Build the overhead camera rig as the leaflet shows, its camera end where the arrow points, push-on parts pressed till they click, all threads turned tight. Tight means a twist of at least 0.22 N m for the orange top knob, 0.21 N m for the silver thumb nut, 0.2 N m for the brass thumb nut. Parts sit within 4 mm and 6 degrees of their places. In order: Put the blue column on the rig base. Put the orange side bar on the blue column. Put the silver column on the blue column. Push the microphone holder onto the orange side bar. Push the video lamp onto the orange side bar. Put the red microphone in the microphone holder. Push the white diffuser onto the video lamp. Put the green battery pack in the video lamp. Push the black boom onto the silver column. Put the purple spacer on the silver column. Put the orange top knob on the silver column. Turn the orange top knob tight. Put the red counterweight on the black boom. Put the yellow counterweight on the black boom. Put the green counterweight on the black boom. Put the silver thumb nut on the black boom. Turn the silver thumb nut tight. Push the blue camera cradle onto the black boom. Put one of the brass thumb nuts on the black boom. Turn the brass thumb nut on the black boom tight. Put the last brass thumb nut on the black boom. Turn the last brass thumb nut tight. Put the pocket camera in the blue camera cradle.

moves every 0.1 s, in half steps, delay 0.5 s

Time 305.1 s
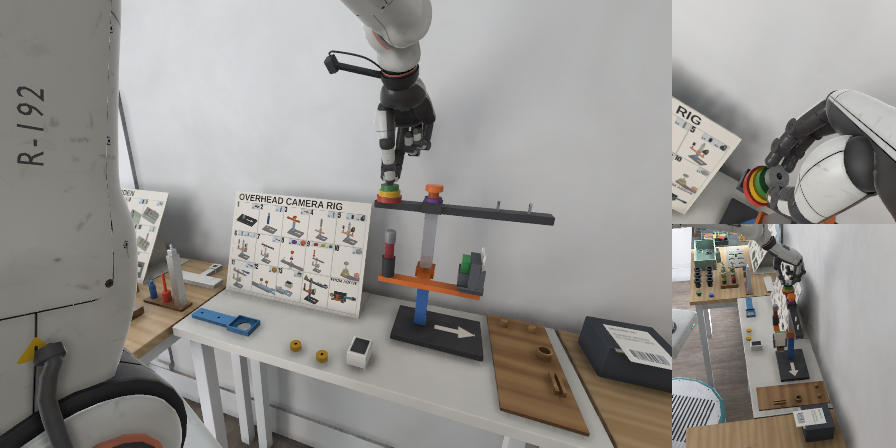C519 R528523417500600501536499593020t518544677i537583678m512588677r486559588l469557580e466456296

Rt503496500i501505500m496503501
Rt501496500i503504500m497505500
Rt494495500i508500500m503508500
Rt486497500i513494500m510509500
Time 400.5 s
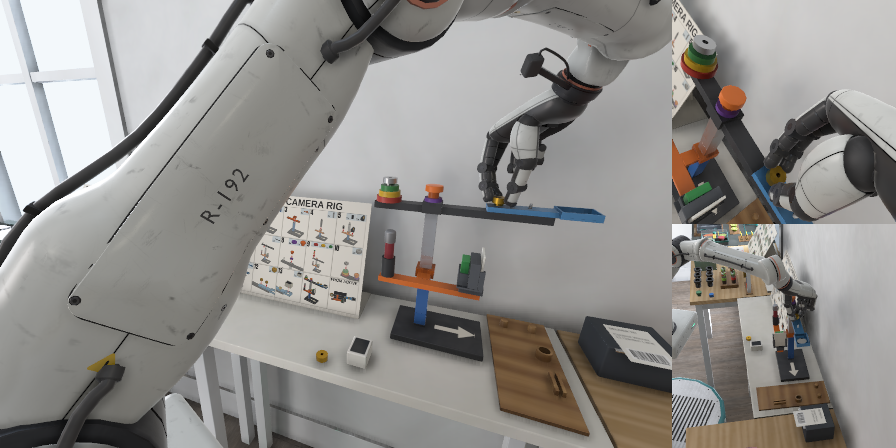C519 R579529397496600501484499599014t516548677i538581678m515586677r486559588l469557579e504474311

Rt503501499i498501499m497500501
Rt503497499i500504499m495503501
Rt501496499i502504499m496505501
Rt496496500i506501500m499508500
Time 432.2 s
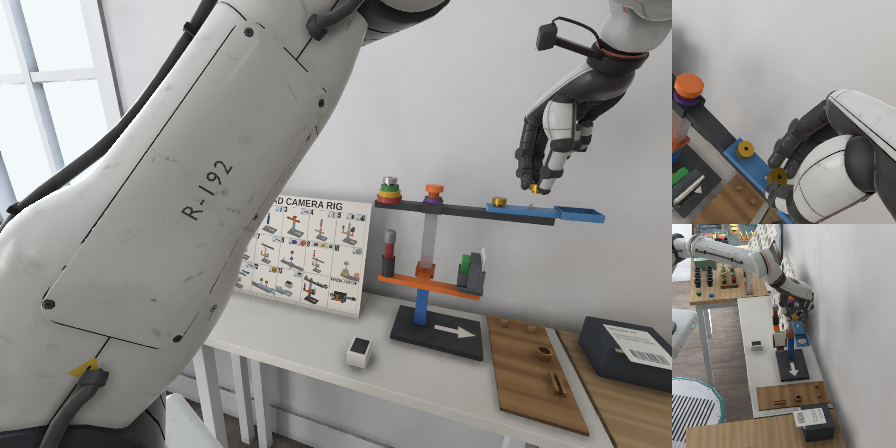C519 R591522391499600500511501599015t522546676i534582678m509582678r486561579l469560572e503471307

hold
R497500500502500499500
R497504500504500499500
R497506500506500501500
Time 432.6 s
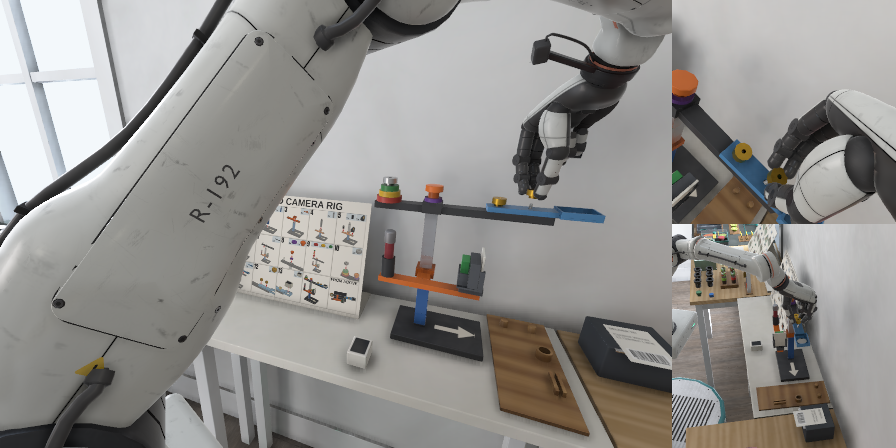C519 R592525393500600501511500599015t522546676i534582678m509582678r486561579l469560572e504472308

R499508498
R500510500
R497506500
R497504500t499513496i499495498m500493497
R499502498502500499500
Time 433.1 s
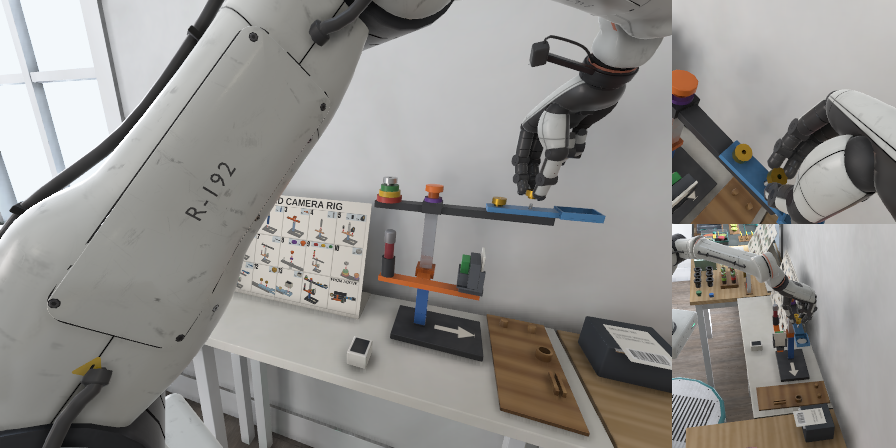C519 R592525393500600502511498599015t522546676i534582678m509582678r486561579l469560572e503472307

R499504498
R498504497
R499506498
R499498498
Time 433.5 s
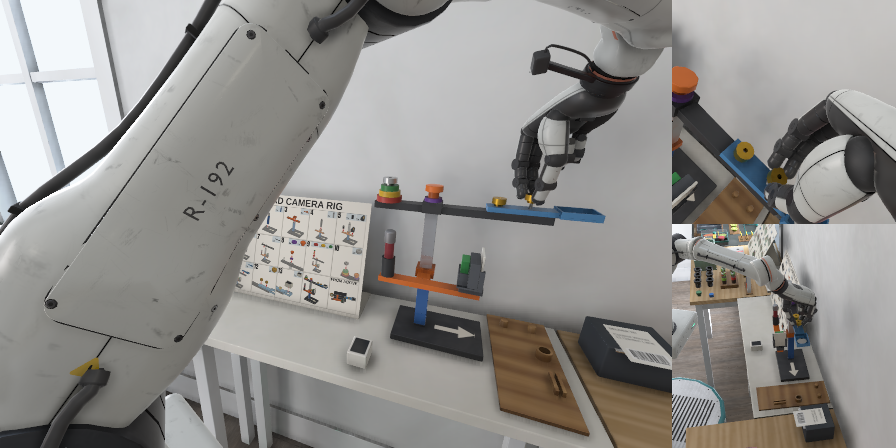C519 R592527393500600503511497599015t522546676i534582678m509582678r486561579l469560572e503472307

hold
hold
hold
hold
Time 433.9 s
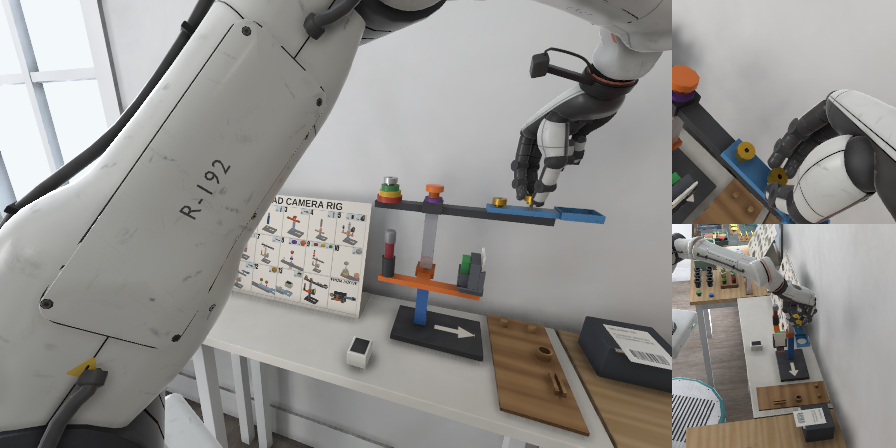C519 R592528393500600504511496599015t521546676i534582677m509582678r486561579l469560572e503471307

hold
Rt500520494i498492498m499489495
R497502500t501524492i498490497m499487494
Rt501525491i498489496m499486493
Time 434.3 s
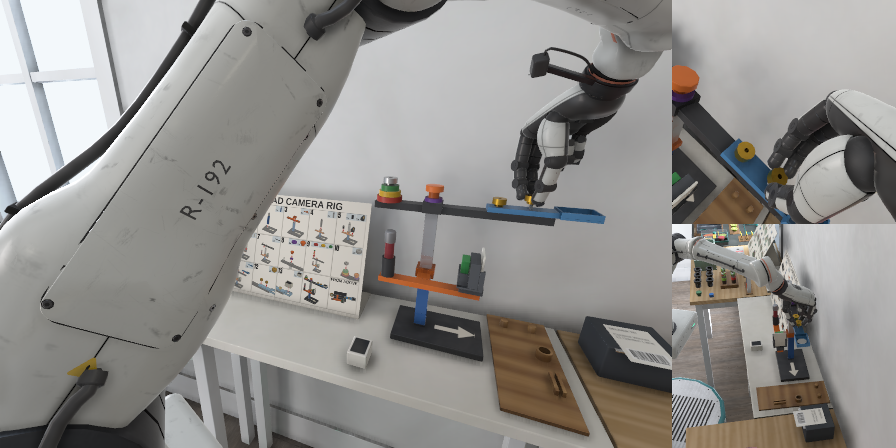C519 R592528393500600504511496599015t521546676i534582677m509582678r486561579l469560572e503471307

R499502498t501525492i498488496
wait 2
R497500500
hold
R500498500
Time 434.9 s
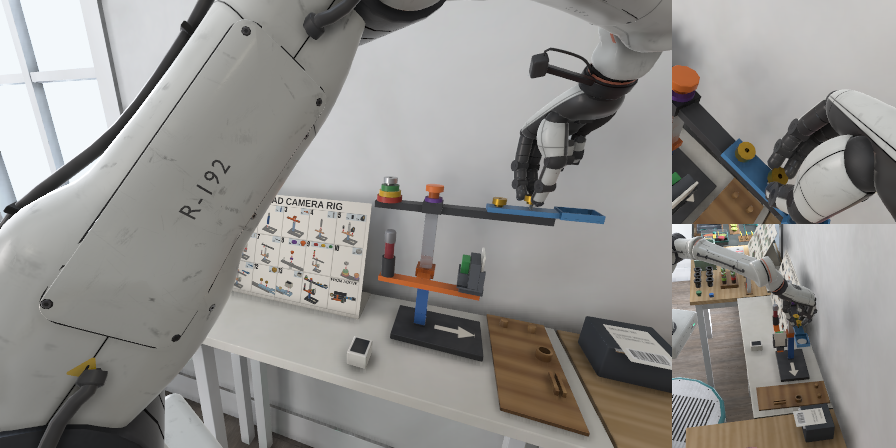C519 R592528393500600504511496599014t521547676i534582678m508582678r486561579l469560572e503471307

R499496496
hold
R498500497t500519494i498492497m500489495
R497502500t500517495i498493498m500490496
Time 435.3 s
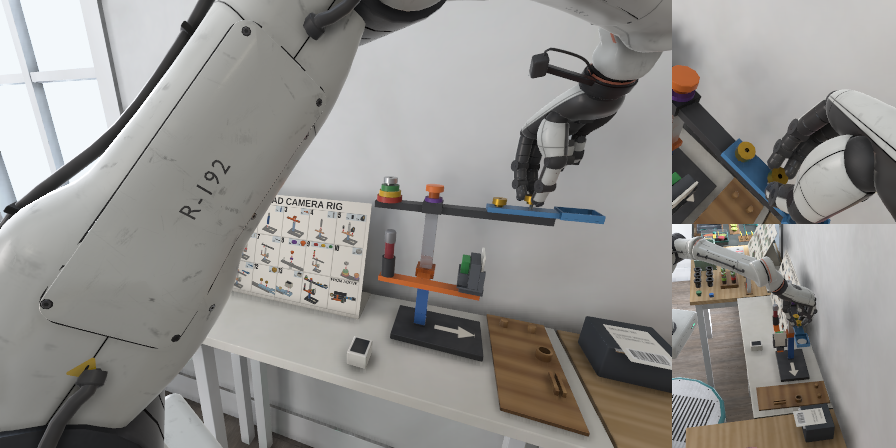C519 R592528393500600504511496599013t521547676i534582678m508582677r486561579l469560572e503471307

R497502500
R499500498
R499500498
R499502498
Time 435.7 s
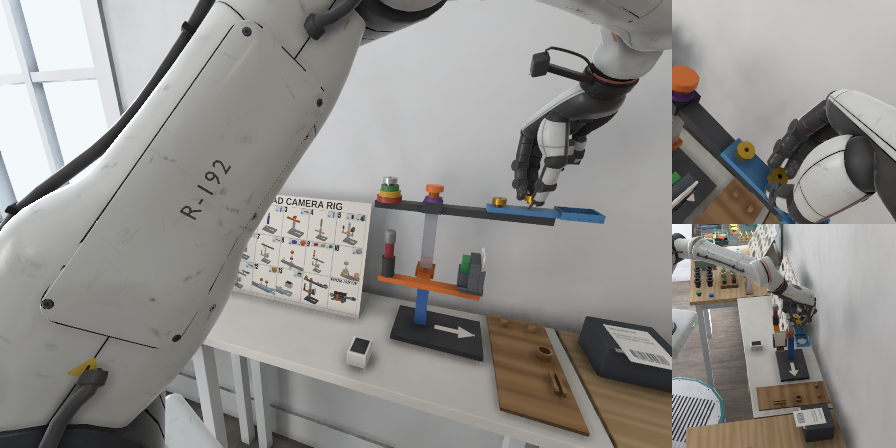C519 R592528393500600504511496599013t521547676i534582678m508582677r486561579l469560572e503471307

R499504498
R499504498
R499504498i499492497
R499506498t501521494i498491497m500488495
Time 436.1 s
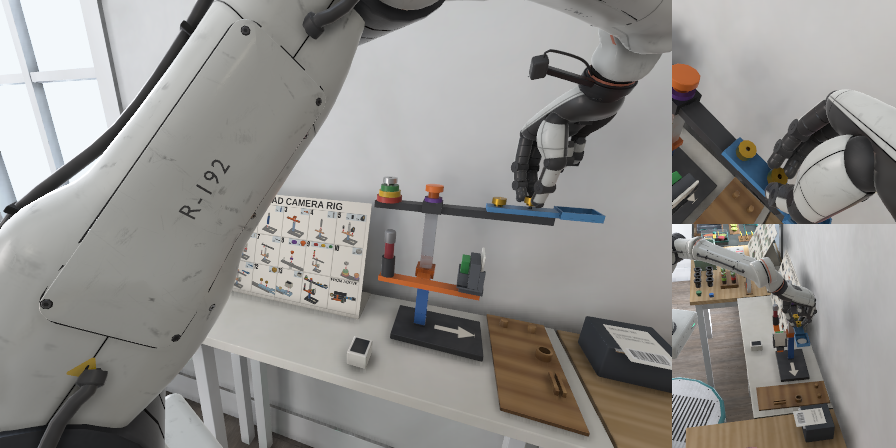C519 R592528393500600504511496599014t521547676i534582678m508582678r486561579l469560572e503471307

Rt501523492i498490496m500487494
R499506498498500501500t502526491i498489496m499486494
hold
hold
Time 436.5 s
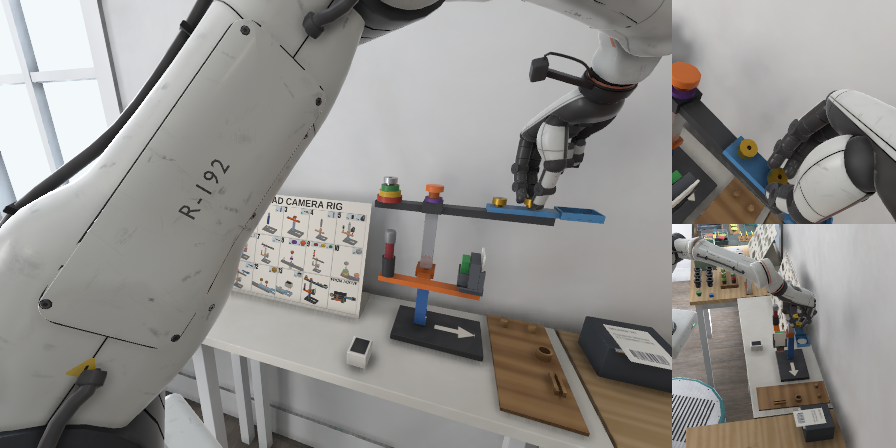C519 R592529393500600504511496599014t521546676i533582678m508582678r486561579l469560572e503471307

hold
R497504500
R499498498500500500500
hold
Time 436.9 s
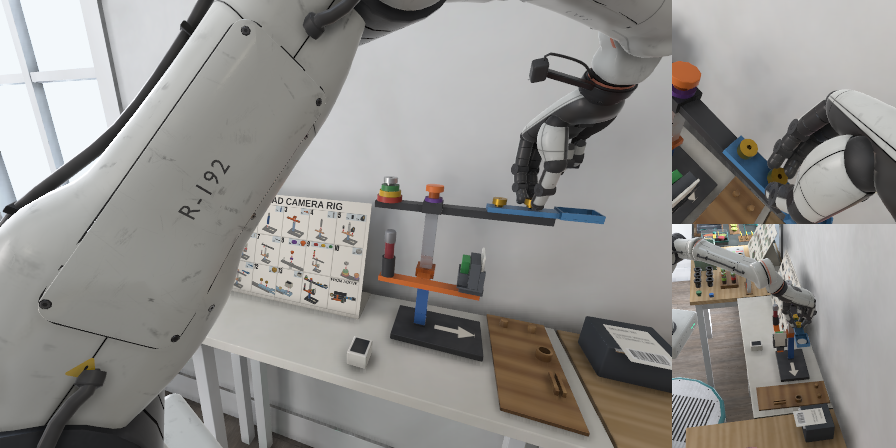C519 R592529393500600504511496599014t521547676i534582678m509582678r486561579l469560572e503471307

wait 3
Rt501513497i498493498m500494498r500500501l500500501
Rt500501499i501500499m498501499r500499502l500499502
Rt500495500i503503500m497503500r500499503l501499503
Rt498496500i505502500m499504500r500499503
Rt495498500i505498500m502505500r500500503l501500502
Rt492500500i505495500m506505500l500500502
Rt492502500i504494500m506504500r500500502
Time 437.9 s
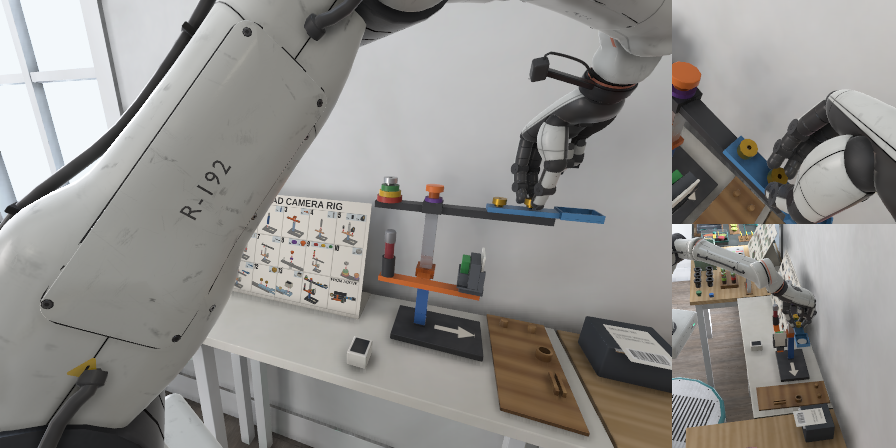C519 R592529393500600504511496599014t521546676i534582678m508582678r486561580l469559573e503471307

Rt496505500i501494500m504500500r500499502l501499502
Rt502511499i496493499m502494499
Rt506516497i493491498m501489498r500500502
Rt509515497i493494498m499488496r500500501l500500501
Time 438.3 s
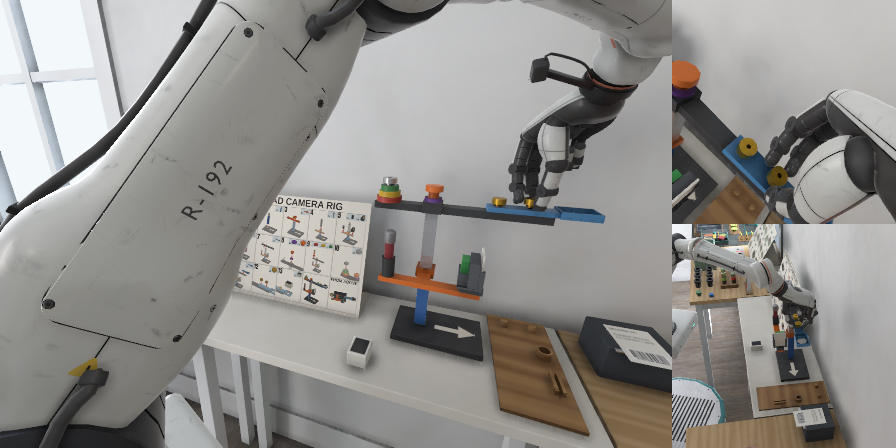C519 R592530393500600503511497599021t519543676i539583678m507586678r486560583l469558575e503471307

Rt509515497
Rt510515496i495495497m497489496r500500501
Ri495495497m496489496
Rt510516495i494495497m495488497
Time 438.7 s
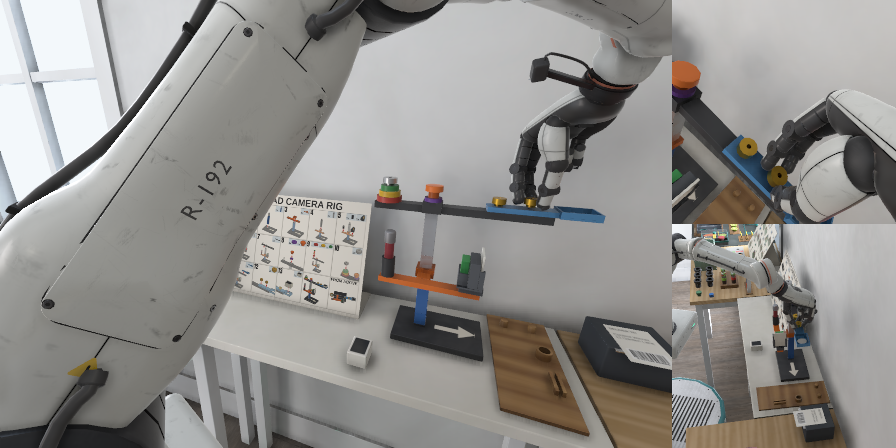C519 R592529393500600504511497599013t513547676i541576678m513587678r486559586l470557578e503471307

Rt510517495i494494497m495488497
Rt509517495i494493497m496488497
Rt508518494i494492496m497489496
Ri495491496m498490497l501500501
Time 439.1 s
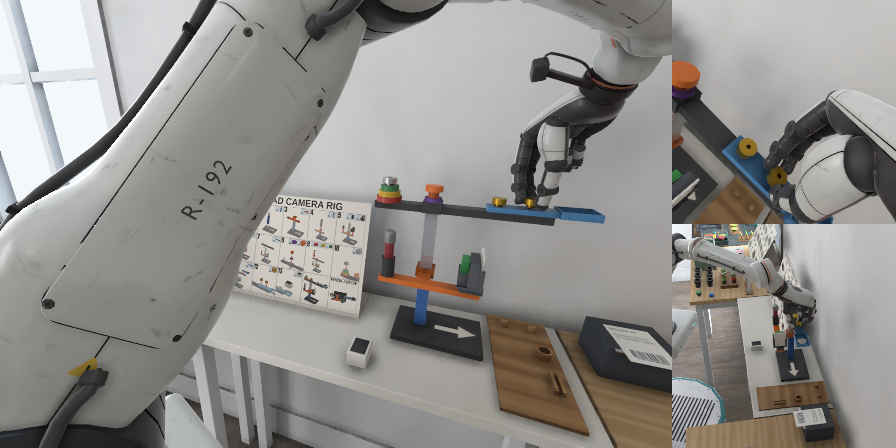C519 R592529393500600503511497599014t515547677i538579678m513585678r486559587l469558579e503471307

Rt502502499i497499498m498499500
Rt501499500i500501499m497502501
Rt501497500i502502499m495504501
Rt500497500i504501500m497504501
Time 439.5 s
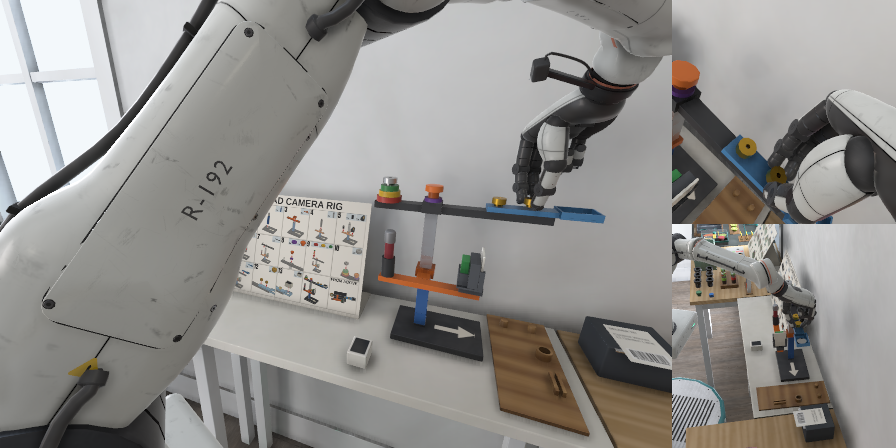C519 R592529393500600504511497599014t524546677i533585679m507578678r486559587l469558579e503471307

Rt494497500i507498500m501507500
Rt488498500i509493500m507509500
Rt485501500i509490500m510509500
Rt490503500i505491500m509505500
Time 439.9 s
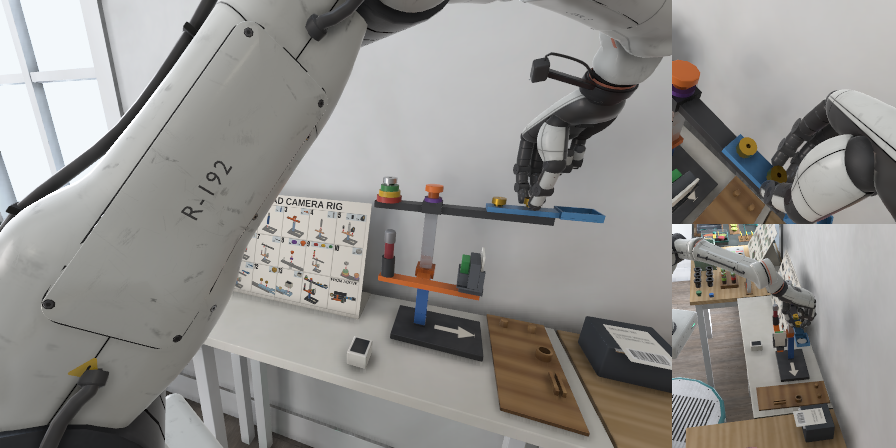C519 R592530393500600504511497599016t528545677i530588678m503577677r486559588l470557580e503471307

Rt497509499i499492499m505498499
Rt504515497i494491498m502491498
Rt506517496i493491497m500488497
Rt509514497i495494498m499489497
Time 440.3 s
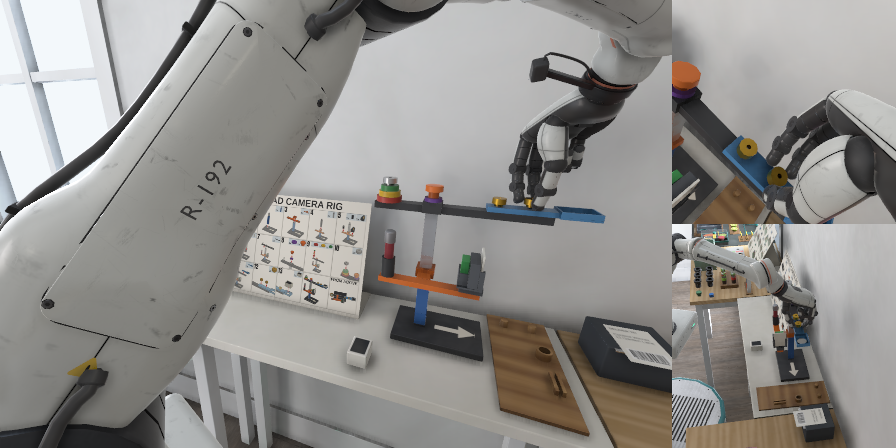C519 R592529393500600504511496599021t519542677i539584678m506586678r486559588l470557580e503471307

hold
Rt509515496i495495497m497490496
Rt509516495i494495497m496490496
Rt509516495i493495497m495489497
